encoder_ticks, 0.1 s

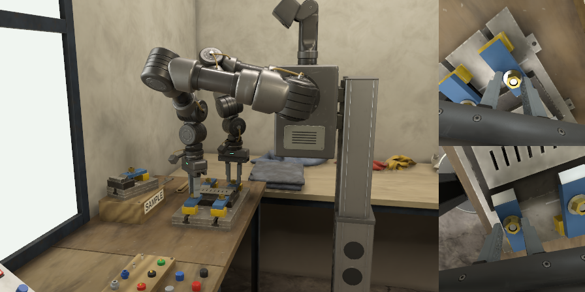R joints 107 -1 -128 136 -50 -14 131, 316 -100 96, 1 0 -100, 100 -9 1, 30. L joints 105 5 -125 116 -54 -1 -122, 416 82 96, 0 0 -100, 67 -75 0, 30. Torso joints 805. Base. Camera -6 1362 542, 24 -95 -21, -97 -25 -1
3265,2041,586,3597,1477,1893,3544,30,3238,2109,629,3373,1434,2037,660,30,805,0,0,2048

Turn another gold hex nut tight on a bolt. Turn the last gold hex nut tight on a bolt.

3295,2045,603,3613,1478,1915,3558,30,3270,2111,634,3392,1438,2058,675,30,805,0,0,2048
